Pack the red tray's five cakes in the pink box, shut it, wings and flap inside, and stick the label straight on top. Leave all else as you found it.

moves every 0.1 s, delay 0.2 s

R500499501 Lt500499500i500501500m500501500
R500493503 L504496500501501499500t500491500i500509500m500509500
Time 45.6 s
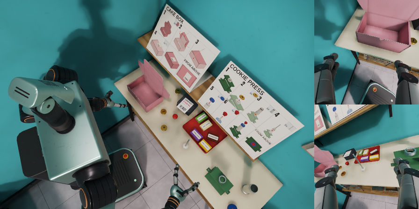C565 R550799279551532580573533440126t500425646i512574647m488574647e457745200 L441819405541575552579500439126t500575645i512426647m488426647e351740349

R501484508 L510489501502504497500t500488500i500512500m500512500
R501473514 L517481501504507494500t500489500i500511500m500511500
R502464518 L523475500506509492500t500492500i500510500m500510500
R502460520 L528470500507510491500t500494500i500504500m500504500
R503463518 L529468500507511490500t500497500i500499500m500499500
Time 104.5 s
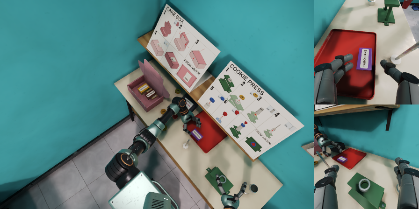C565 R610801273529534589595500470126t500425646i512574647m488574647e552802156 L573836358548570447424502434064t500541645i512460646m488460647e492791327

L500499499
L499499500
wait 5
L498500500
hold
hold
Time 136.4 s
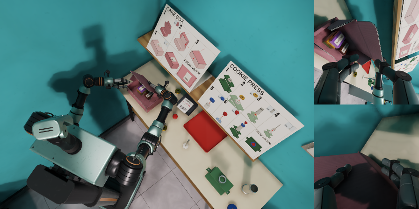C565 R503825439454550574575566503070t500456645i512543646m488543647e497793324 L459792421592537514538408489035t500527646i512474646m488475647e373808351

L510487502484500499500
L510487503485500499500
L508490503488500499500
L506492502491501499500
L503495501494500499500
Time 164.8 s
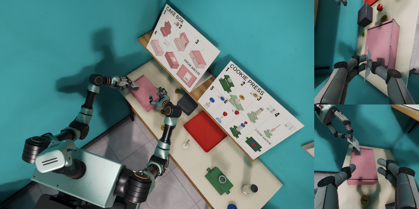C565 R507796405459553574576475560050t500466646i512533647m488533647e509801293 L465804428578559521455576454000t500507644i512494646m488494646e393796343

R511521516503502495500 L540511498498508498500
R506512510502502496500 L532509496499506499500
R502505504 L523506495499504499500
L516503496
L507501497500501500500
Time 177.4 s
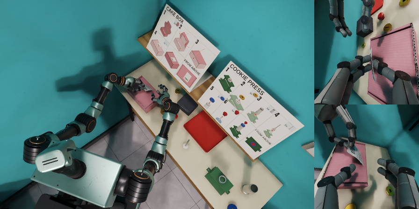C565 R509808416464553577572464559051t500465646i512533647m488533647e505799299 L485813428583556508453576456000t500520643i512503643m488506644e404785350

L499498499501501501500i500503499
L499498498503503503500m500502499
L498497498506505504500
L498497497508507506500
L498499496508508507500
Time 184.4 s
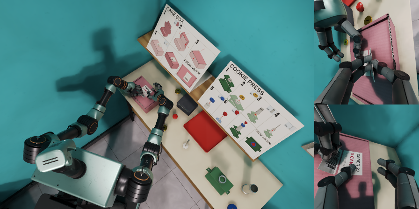C565 R500827430460553575570464562050t500466646i512533647m488533647e499793310 L481826423567574506434563459000t500520644i512504644m488506644e407786347

R500503499 Lt500495499
R499498500t500499500 Lm500501500
R498494503 Lt500495498
R492494510 Li500505497
R488497514501501500500
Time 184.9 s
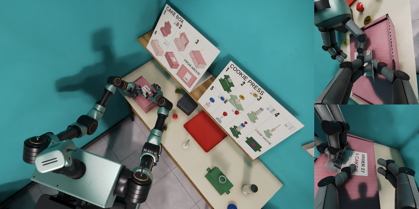C565 R498828429458553574568465564049t500467645i512533647m488533647e499793310 L481826423567574506434563459000t500520644i512504645m488506643e407786347

R491503510
R497506503
hold
hold
hold
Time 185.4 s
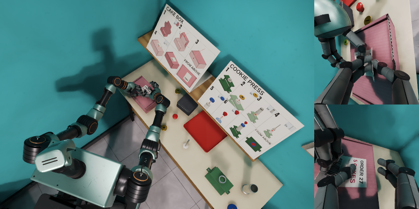C565 R494828434459553574569464563049t500467645i512533647m488533647e497790314 L481826423567574506434563459000t500520644i512505644m488506644e407786347

R500502499
Rt500498501
hold
Lt500496499i500504498
Lt500499500i500501500
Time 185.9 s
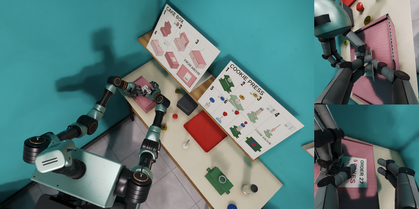C565 R494828434459553574569464563049t500467645i512533647m488533647e498790314 L481826423567574506434563459000t500520644i512505644m488506644e407786347

Rt500498500 Lt500501500i500499500m500499500
Lt500502500i500498500m500497500
Rt500497500 Lt500502500i500497500
hold
Rt500497501 L499499499
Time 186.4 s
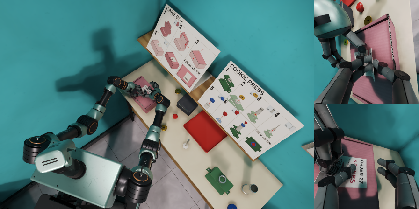C565 R494828434459553574569465563049t500467645i512533647m488533647e498790314 L481826423567574506434563460000t500522644i512504644m488506643e407786347

Lt500501500
Lt500501499
hold
hold
L498499499
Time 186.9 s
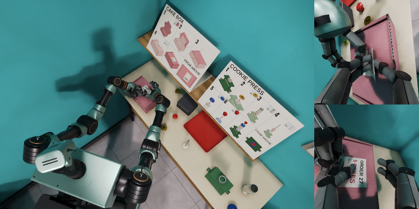C565 R494828434459553574569464563050t500466645i512533647m488533647e498790314 L481826423567574506434563460004t500524644i512501645m488504644e407786347

L497499498t500499500
hold
L497498498t500498500
L497498498
L496498498
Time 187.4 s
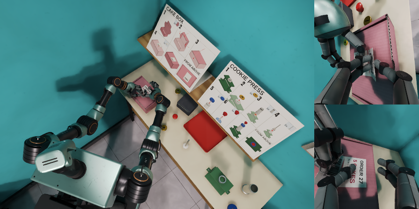C565 R495828434459552574569465563050t500466646i512533647m488533647e498790314 L480827422567574506434563460005t500524644i512501645m488504644e407787347

L496498498t500499499
L496498498
R499503498 L496498497t500499499
L496498497
L495498497
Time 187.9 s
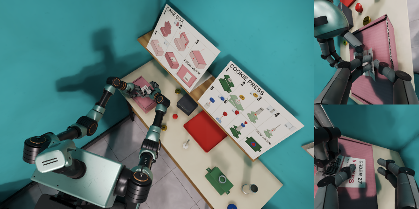C565 R494828434459552574569465563051t500465646i512533647m488533647e498790314 L479827422567574506434563460004t500523644i512501645m488504644e406788346

L495499497t500500501i500493501m500491502
Lt500499501i500486501m500484502
Lt500498501i500486501m500485502
Lt500496501i500490501m500490501
Lt500495501m500495501
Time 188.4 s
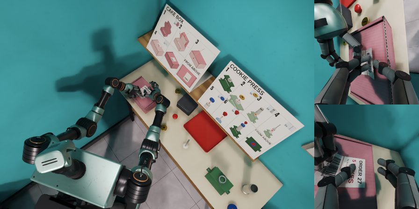C565 R494828434459552574569464563050t500466646i512533647m488533647e497790314 L477826421567574506434563460009t500523644i512496645m488497645e405789345

Lt500495501m500497501
Rt500498500
Lt500498500
L500499500
hold
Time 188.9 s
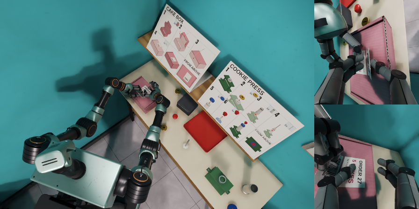C565 R494828434459552574569465563050t500466646i512533647m488533647e498790314 L477826421567574506434563460013t500516646i512486646m488486647e405789345

hold
hold
L497499498t500502500i500497501m500497500
L495498497t500504500i500495501m500496500
L491497496m500496500
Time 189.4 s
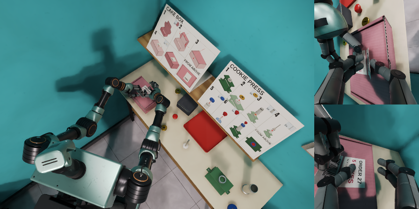C565 R494828434459552574569465563050t500466645i512533647m488533647e497790314 L478826421567574506434563460013t500516646i512486646m488486647e405789345

R500502499 L488496495t500503500i500497500m500497500
R499498499500501499500 L482494492t500510500i500490500m500489500
R496495500500502499500 L477490490t500514500i500486500m500485500
R488495504500501499500 L472485488
R481497506500498499500t500501500 L470481487
